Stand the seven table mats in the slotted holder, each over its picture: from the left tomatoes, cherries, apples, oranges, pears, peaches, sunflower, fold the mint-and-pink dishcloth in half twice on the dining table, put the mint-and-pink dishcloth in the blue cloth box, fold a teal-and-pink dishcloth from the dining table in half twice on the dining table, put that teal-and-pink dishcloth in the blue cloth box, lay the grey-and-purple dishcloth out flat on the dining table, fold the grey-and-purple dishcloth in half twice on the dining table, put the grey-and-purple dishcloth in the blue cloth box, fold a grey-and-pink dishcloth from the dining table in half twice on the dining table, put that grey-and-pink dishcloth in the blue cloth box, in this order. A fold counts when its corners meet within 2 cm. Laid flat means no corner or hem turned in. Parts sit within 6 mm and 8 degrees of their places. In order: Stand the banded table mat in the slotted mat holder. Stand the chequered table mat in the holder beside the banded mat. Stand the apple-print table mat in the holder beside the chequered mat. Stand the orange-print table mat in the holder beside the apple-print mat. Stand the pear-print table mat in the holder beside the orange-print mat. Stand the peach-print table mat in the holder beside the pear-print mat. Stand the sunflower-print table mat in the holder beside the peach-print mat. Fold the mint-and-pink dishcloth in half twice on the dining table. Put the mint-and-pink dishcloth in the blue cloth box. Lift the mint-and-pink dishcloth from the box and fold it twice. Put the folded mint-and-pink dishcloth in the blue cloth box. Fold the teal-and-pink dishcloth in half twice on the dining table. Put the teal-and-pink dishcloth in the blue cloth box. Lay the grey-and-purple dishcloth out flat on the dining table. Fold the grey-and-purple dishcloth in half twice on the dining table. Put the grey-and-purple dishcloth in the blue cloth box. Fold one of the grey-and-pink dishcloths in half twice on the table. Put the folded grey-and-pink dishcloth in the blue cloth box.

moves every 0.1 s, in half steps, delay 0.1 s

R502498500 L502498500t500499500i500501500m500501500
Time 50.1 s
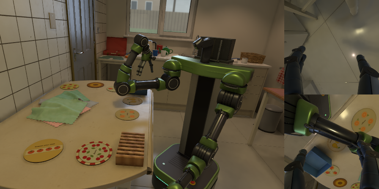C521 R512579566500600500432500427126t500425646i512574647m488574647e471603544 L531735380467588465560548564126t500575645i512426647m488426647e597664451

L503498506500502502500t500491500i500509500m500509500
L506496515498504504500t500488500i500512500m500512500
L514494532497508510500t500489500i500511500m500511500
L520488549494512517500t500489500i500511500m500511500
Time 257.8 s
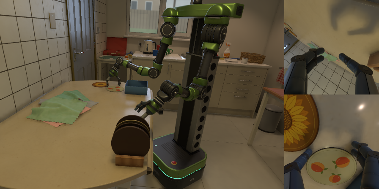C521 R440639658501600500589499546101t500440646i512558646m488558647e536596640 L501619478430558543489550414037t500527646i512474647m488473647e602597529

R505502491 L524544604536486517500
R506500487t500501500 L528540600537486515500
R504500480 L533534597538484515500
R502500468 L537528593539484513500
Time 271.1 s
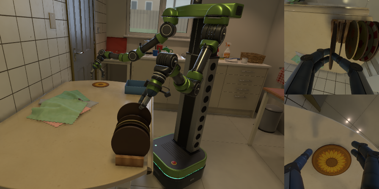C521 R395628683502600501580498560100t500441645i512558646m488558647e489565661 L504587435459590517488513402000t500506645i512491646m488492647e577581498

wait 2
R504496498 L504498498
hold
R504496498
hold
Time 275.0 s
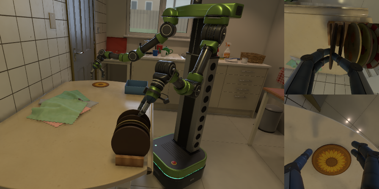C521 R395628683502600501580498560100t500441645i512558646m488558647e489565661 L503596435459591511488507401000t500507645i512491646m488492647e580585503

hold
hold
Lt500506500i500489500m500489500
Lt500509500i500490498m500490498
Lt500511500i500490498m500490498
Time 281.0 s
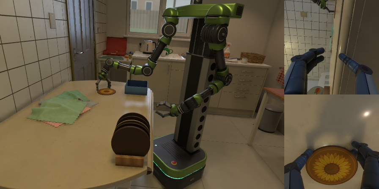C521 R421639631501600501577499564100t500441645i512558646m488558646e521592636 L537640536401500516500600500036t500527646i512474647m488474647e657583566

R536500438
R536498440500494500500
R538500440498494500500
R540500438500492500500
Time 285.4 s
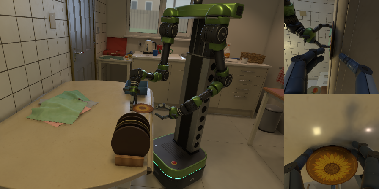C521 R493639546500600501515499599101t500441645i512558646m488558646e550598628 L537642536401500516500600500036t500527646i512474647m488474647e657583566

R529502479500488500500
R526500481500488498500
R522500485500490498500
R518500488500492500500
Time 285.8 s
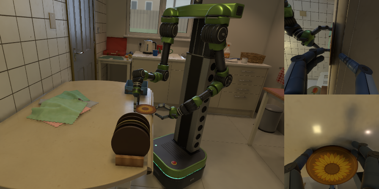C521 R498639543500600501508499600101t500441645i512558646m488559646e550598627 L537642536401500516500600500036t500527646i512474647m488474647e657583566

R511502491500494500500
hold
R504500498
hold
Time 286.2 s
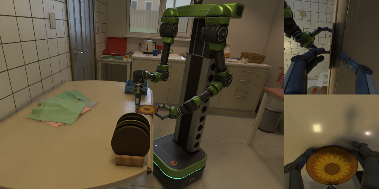C521 R500639541500600501504499600101t500441646i512558646m488558646e550598627 L537642536401500516500600500036t500527646i512474647m488474647e657583566

Rm500499501
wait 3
L500498502
Rm500499500
hold
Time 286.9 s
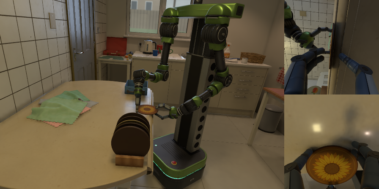C521 R500639541500600501504499600101t500441646i512558646m488558647e550598627 L537642536401500515500600500036t500527646i512474647m488474647e657583565

L500500502
hold
hold
hold
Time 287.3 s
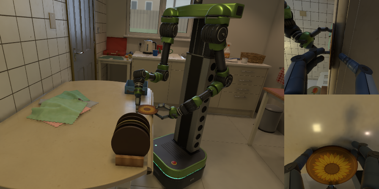C521 R500639541500600501504499600101t500441646i512558646m488558647e550598627 L536642536401500515500600500036t500527646i512474647m488474647e657583565

R500498502 Lt500494500i500505500m500505500
R498494502
R498486502m500499499 L500498500t500494500i500505500m500505500
R496476500 Lt500494500i500505500m500505500
R494470499m500501500 Lt500494500i500505500m500505500
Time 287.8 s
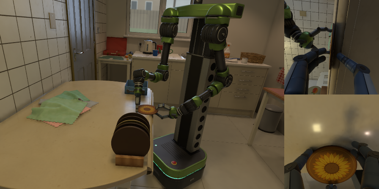C521 R499637541500600501504499600100t500441646i512558646m488557646e550598627 L536642536401500516500600500024t500520646i512479647m488479647e657583565

R490466499 L500500500t500494500i500505500m500505500
R482464498500502500500 Lt500494500i500505500m500505500
R470464494500504500500 Lt500494500i500505500m500505500
R453472488500506500500 Lt500494500i500505500m500505500
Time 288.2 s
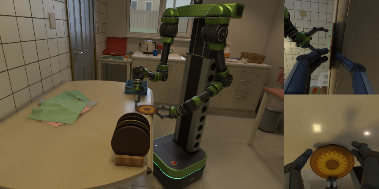C521 R496631541500600501505499600101t500441646i512558646m488559647e548598624 L536642536401500516500600500010t500513646i512485647m488485647e657584565

R438482480500508500500 Lt500494500i500505500m500505500
R426490477500508500500 Lt500494500i500505500m500505500
R423492474500510500500 Li500505500m500506500
R422494476500510502500 Lt500498499i500501500m500501500
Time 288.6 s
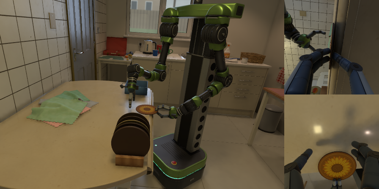C521 R485629537500600501510499600101t500441646i512558646m488559647e541596617 L536642536401500516500600500001t500508647i512489647m488489647e657584565

R428494477498510502500 Lt500487493i500509496m500510496
R449496486 Lt500475484i500518490m500518490
Lt500469478i500525486m500525486
Lt500471480i500524487
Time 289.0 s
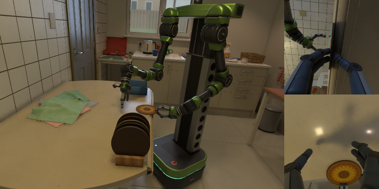C521 R475628534500600501514499599101t500441646i512558646m488559647e535594612 L536642536401500516500600500000t500506645i512490646m488490646e657584565

hold
hold
Lt500472481
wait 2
R502500502
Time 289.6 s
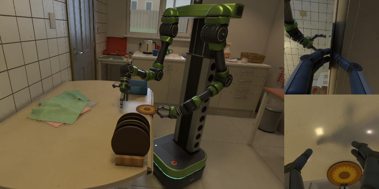C521 R475628534500600500514500599101t500441646i512558646m488559647e535594612 L536642536401500516500600500000t500505645i512490646m488491646e657584565

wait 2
R475498493500504500500 L502494500
R449496486500508500500 L502486500
R428494477500510500500 L502474502
R424494477500510500500 L500464502
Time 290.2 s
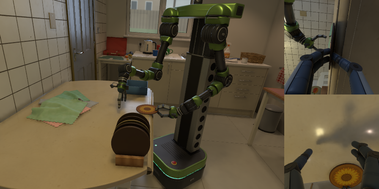C521 R466628532500600501518499598101t500441646i512558646m488559647e531592609 L536640536401500515500600500000t500505644i512490646m488490646e658583566

R428494477498508502500 L500452502
R438494482498508502500 L500444500498500500500
R455494487 L493438493492504499500
R469496490500504502500 L484436484486510500500
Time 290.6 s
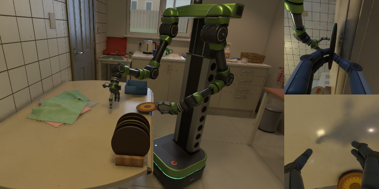C521 R457627529500600500522500597101t500441646i512558646m488559647e523587604 L536632535401501516501600499000t500505644i512490646m488490647e660581567

R484498496 L473444473478516501500t500473482m500525486
R494498499500502500500 L464456461471520503500
L459464455468522502500
L459468453466522500500
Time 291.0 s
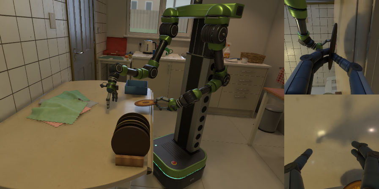C521 R455627528500600500523500597101t500441646i512558646m488559647e522586603 L530623530404503526499599483000t500505644i512490646m488490646e652585569

L460466451466522498500
L462464447466522498500
L462460445464522498500t500473483i500525486
L463458443464522496500
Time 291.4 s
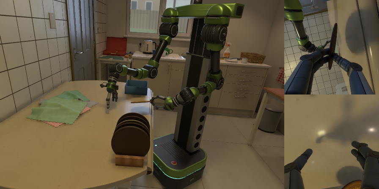C521 R455627528500600500523500597101t500441646i512558646m488559647e522586603 L523618521408511537496593464000t500505644i512490646m488490646e640591564

L463456441465520494500
L463456439465520494500
L466456435465520494500
L466454433463518493500
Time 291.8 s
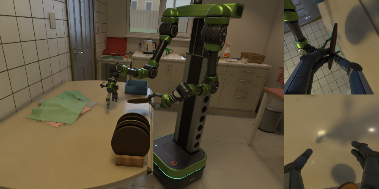C521 R455627528500600500523500597101t500441646i512558646m488559647e522586603 L516610509414524546493582444000t500505644i512490646m488490646e628596554

L468454430463518491500
L469454428463518489500
L471456426465518488500
L473458424465516488500
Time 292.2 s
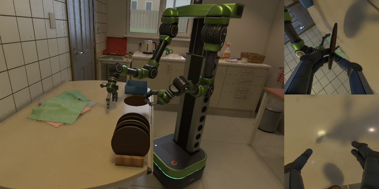C521 R455627528500600500523500597101t500441646i512558646m488559647e522586603 L511604498421538548491570430000t500505644i512490646m488490646e615598542

L475458420463516487500
L476458418463514485500
L478460415464514483500
L480462413464514483500t500474484m500526485
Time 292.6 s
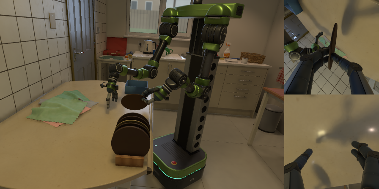C521 R455627528500600500523500597101t500441646i512558646m488559647e522586603 L507597482430556544489553416000t500505644i512490646m488490646e602597529

L483462411464512482500
L485464410466512480500
L487466406466510478500
L490468404466510478500
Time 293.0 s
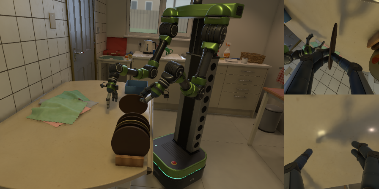C521 R455627528500600500523500597101t500441646i512558646m488559647e522586603 L504592468439570537488538408000t500505644i512490646m488490646e591593516

L492470402466508478500
L496474403467508476500
L501480409471506476500
L504486418474504479500
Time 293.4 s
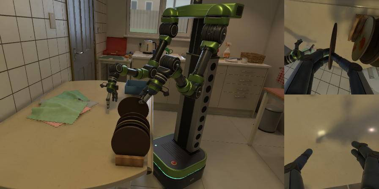C521 R455627528500600500523500597101t500441646i512558646m488559647e522586603 L503588451452584525487522403000t500505644i512490646m488490646e581586506

L504490438480502483500
L503492458485502488500
hold
L501498494
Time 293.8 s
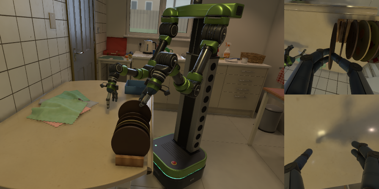C521 R455627528500600500523500597101t500441646i512558646m488559647e522587603 L504587441459589518487514402000t500505644i512490646m488490646e578583502

hold
hold
R500500502
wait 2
L502496504
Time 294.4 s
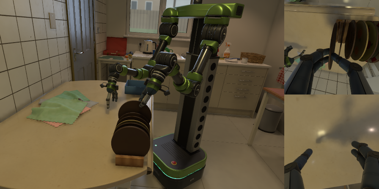C521 R455627528500600500523500597101t500441646i512558646m488559647e522586603 L504587441459590518487514402000t500505644i512490646m488490646e578583502

Lt500475485i500526485
hold
R502498502
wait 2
L502502502498500500500
L500506502496498500500
L498510502494498501500
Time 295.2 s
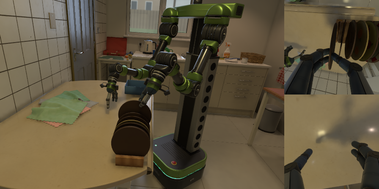C521 R455627528500600500523500597101t500441646i512558646m488559647e522587603 L504588441459590517487513402000t500505644i512490646m488491646e578583502

L496514500492498501500
L498514500
L500514500494498499500
L500510502
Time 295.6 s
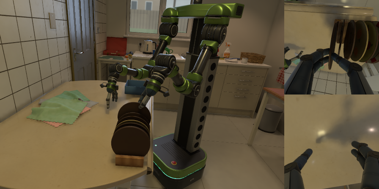C521 R455627528500600500523500597101t500441646i512558646m488559647e522587603 L503590441459590513488509401000t500505644i512490646m488491646e579585504

L500508502
hold
hold
hold
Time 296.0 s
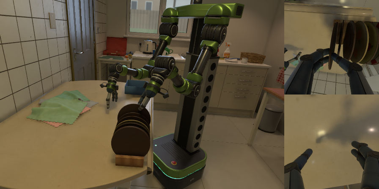C521 R455627528500600500523500597101t500441646i512558646m488559647e522587603 L503592441459591512489508401000t500505644i512490646m488491646e579585505

L502500502
Lt500475486m500527484
L502504502
L500504502502502500500
L500506502
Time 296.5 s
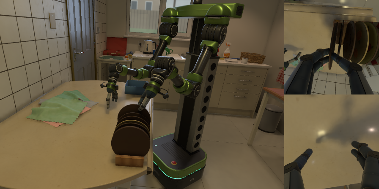C521 R455627528500600500523500597101t500441646i512558646m488559647e522587603 L503593441459590512489509401000t500506645i512491646m488491646e579585505

L500506502
L502506504498500502500
L502508504
hold
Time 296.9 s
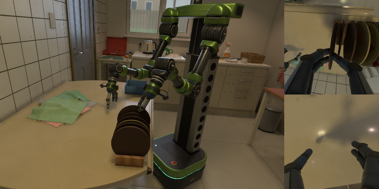C521 R455627528500600500523500597101t500441646i512558646m488559647e522587603 L503594441459590513488508401000t500506645i512491646m488491646e580586505

L502502504
L502500502
hold
hold
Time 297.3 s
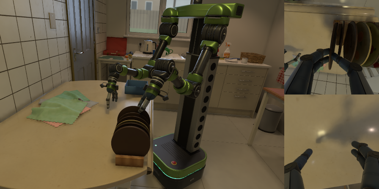C521 R455627528500600500523500597101t500441646i512558646m488559647e522587603 L503595441459590512488508401000t500506645i512491646m488491646e580586506

hold
L502500504
L502502504
L500504504498500500500
L500506504
L502506504
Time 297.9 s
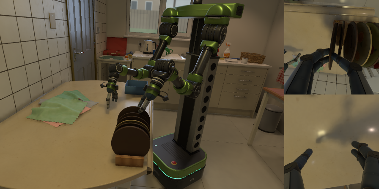C521 R455627528500600500523500597101t500441646i512558646m488559647e522587603 L503595441459590512488507401000t500506645i512491646m488491646e581586506

L502504504498500500500
hold
hold
L502498502
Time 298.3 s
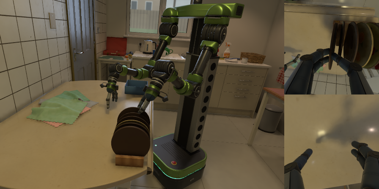C521 R455627528500600500523500597101t500441646i512558646m488559647e522587603 L503596441459591511488507401000t500506645i512491646m488491646e581587507

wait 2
Lt500506500i500489499m500489499
Lt500509500i500490498m500490498
Lt500512500i500490498m500490498
Lt500507501i500487500m500487500
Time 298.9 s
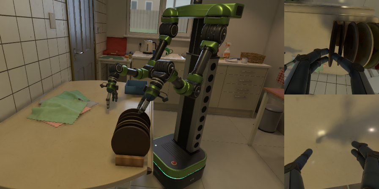C521 R455627528500600500523500597101t500441646i512558646m488559647e522586603 L503596442459591511488507401013t500513645i512482644m488483644e581587507

Lt500500501i500493502m500493502
Lt500497501i500497502m500497502
Lt500497500
Li500502501
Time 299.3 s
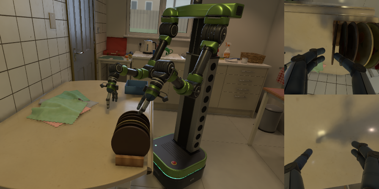C521 R455627528500600500523500597101t500441646i512558646m488559647e522586603 L503596441459591511488507401020t500513646i512476646m488476646e581587507

Lm500501500
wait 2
R502494502 L502494502
R502480502e498482498 L502482502e498482498
R502462502e498464498 L502462502e498464498
R500444502e496448498 L502444502e496448498
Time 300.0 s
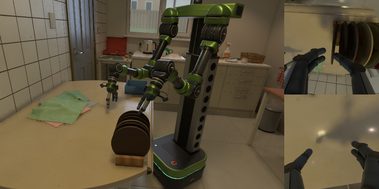C521 R455626528500600500523500597101t500441646i512558646m488559647e522584603 L503595441459591511488507401018t500513645i512477647m488477646e581584507

R502438502e496444498 L502436502e495444495
R502438502e496446498 L502438502e495444495
R502444502e498446498 L500444502e496446498
R500452502e498446498 L500450502e498448500
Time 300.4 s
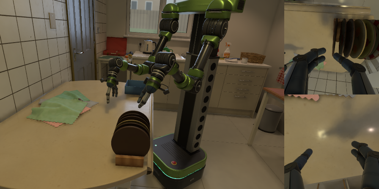C521 R455615528500600500523500597101t500441646i512558646m488559647e522575603 L503585442459591511488507401018t500513645i512477647m488477646e581575507

R500462502e500448500 L500462502e502452502
L502478502
R502492502
hold
